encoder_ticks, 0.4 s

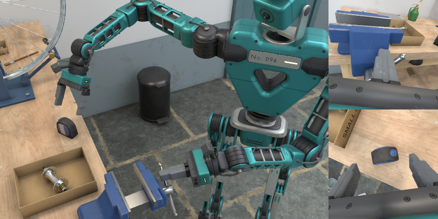R joints 74 118 -87 99 -79 47 -10, 304 -643 107, 52 -11 -85, -22 -98 0, 94. L joints 25 -10 -45 87 36 -34 157, 474 -229 96, 46 -87 -17, -88 -47 0, 0. Torso joints 217. Camera 1047 -21 841, -73 -26 -64, -33 94 -1
2892,3389,1063,3170,1150,2579,1940,94,2337,1938,1541,3038,2460,1662,3836,0,217

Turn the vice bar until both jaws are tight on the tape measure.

2876,3359,1073,3144,1142,2604,1943,94,2338,1938,1541,3035,2462,1663,3835,1,217
